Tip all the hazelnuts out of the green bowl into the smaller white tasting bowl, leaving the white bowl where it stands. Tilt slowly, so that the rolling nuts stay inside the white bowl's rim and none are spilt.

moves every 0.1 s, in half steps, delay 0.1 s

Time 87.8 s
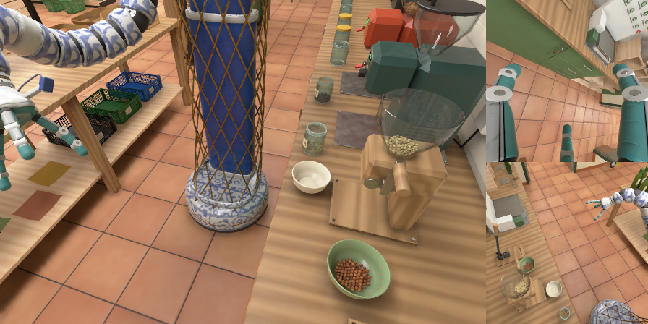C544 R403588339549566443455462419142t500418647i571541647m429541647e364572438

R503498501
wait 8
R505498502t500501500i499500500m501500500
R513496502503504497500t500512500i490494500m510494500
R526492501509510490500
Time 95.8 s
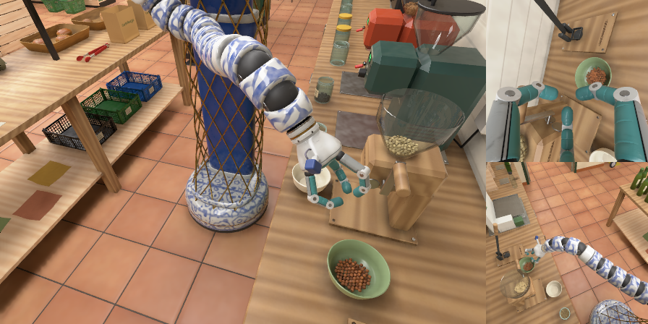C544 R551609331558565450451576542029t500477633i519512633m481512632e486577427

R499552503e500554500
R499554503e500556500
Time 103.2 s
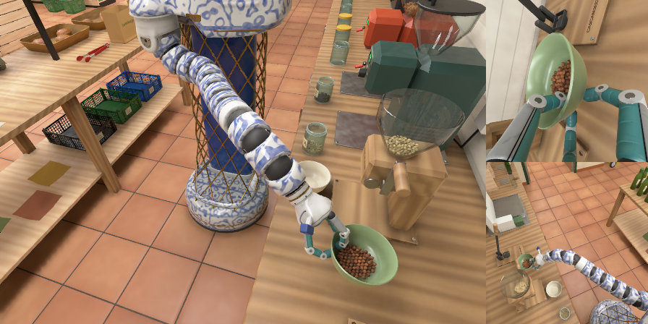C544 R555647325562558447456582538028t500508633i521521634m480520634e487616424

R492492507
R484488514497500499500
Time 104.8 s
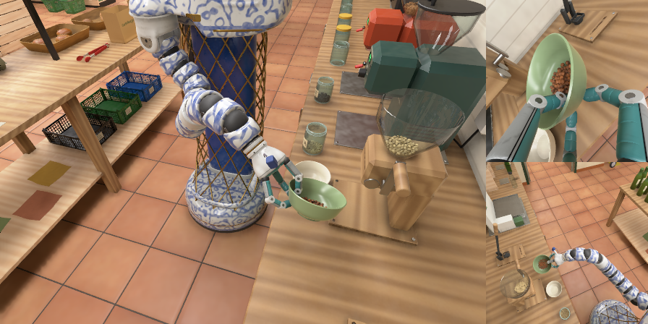C544 R531633353564555447432573495029t500508633i521521634m479521635e453634433

R498512571473496518500e467544509
R499510570472496516500
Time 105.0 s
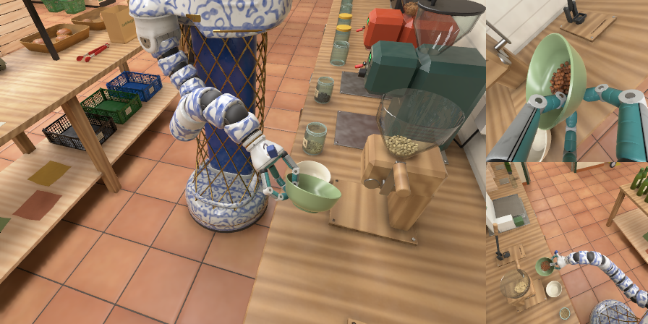C544 R530634359561555443428568487029t500508633i522521634m479521635e448638433

R501512568470498517500e481536524
R503510567470498517500
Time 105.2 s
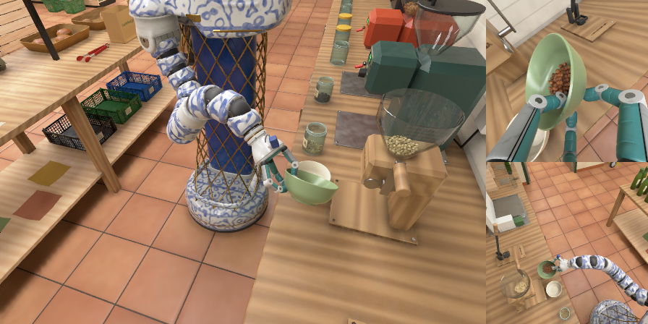C544 R530635365559553439424562481029t500508633i522520634m479521635e446641435

R506508564469498520500
R506508557469498520500
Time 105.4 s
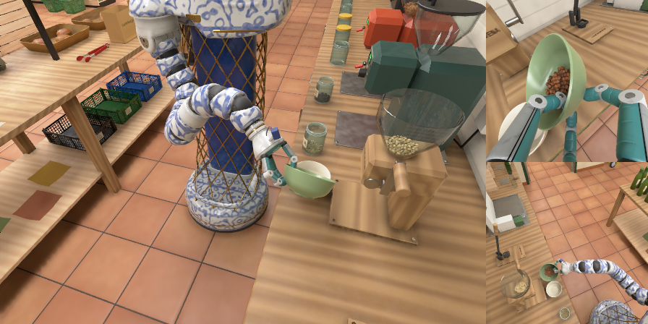C544 R530636371556550434421556476029t500508633i522520634m479521635e445644438

R507506550469500520500
R506506540471500519500
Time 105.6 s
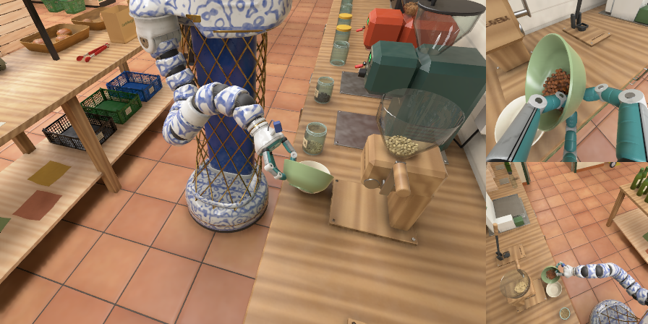C544 R531637376554547430418549470029t500508633i522520634m479521635e444645441

R508506533471500519500
R508506523471500519500
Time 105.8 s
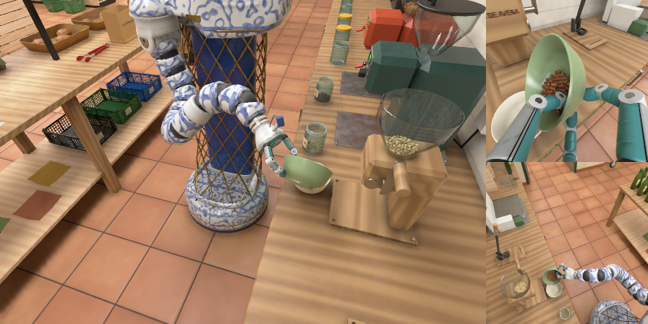C544 R531637379551544426415542466029t500508633i522520634m479521635e444646444

R509502518472500516500
R510500516475500513500
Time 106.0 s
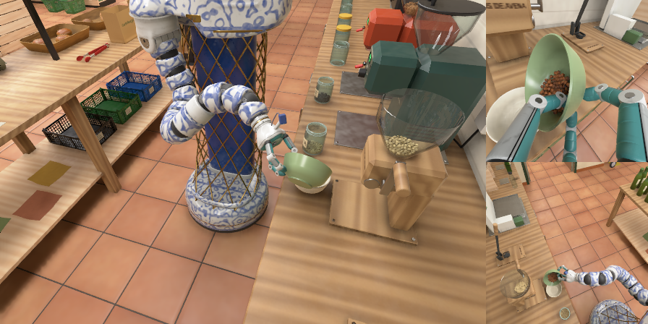C544 R532638381548540422413534463029t500508633i522520634m479521635e444647446

R507500513481498511500
R505502509486498507500
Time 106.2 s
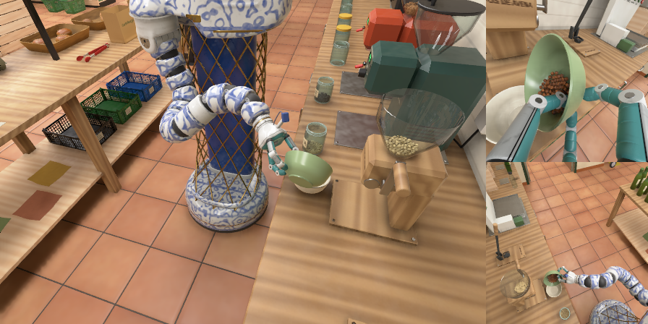C544 R532638382547536419412527461029t500508633i522520634m479521635e444647448

R502500506e542564504
R501498504496500501500e545564501
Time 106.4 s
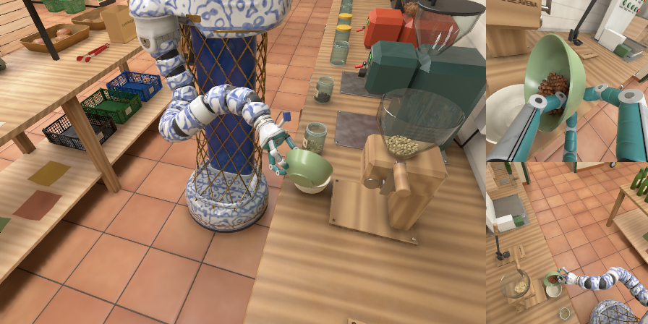C544 R533638383546534418411522459029t500508633i522520634m479521635e444648449

Re536550500
hold
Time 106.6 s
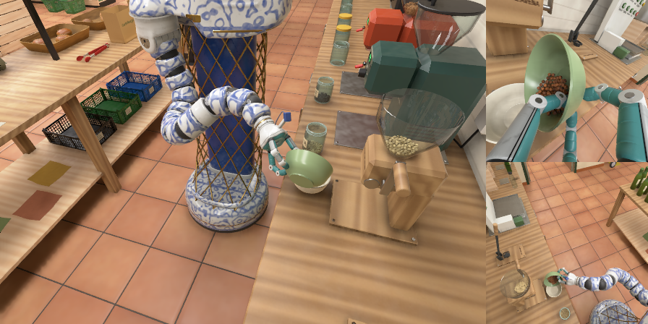C544 R533639383546533417411521459029t500508633i522520634m479521635e447653449

hold
hold
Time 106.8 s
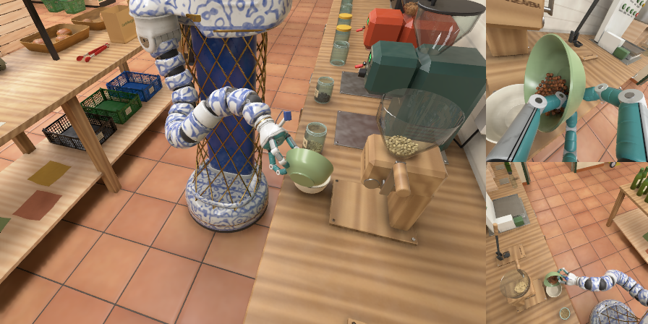C544 R533638383546533418411521459029t500508633i522520634m479521635e449656449

hold
R501498502
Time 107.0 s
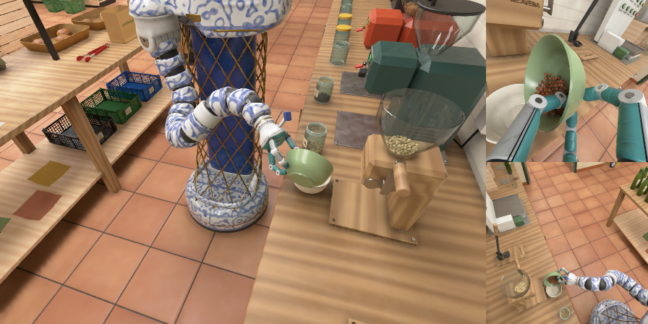C544 R533638383546533417411521459029t500508633i522520634m479521635e449656449

hold
hold
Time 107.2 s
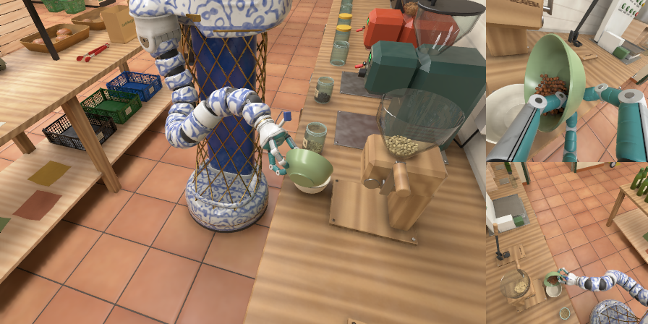C544 R533638383546533417411521459029t500508633i522520634m479521635e449656449

R501498502
hold
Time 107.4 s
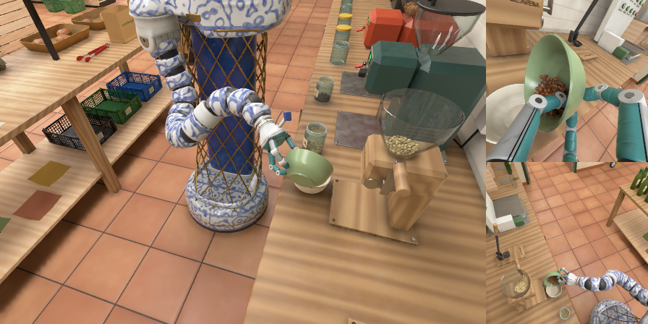C544 R533638383546533417411521459029t500508633i522520634m479521635e449656449

hold
hold
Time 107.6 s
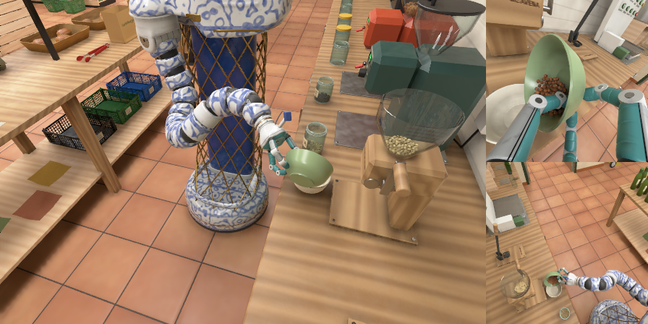C544 R533638383546533417411521459029t500508633i522520634m479521635e449656449

hold
hold
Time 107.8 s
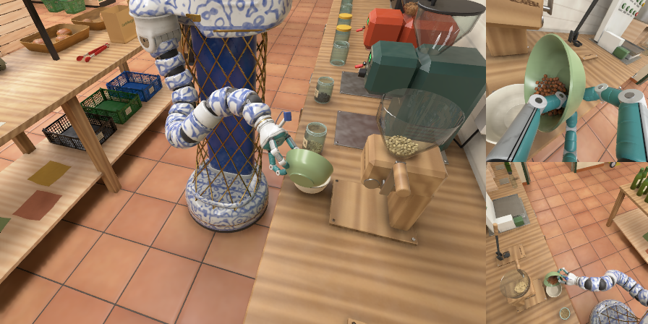C544 R533638383546533417411521459029t500508633i522520634m479521635e449656449

hold
R501498504498502501500
R504496505497504503500e520508508
